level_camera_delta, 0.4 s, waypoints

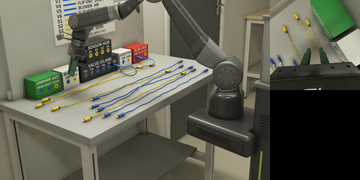R -302 486 1572, -30 94 -16, -39 3 92, 26. Base. Camera 589, -1 35 94, 100 4 0

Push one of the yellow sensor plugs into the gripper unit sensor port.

R395518379498448509500
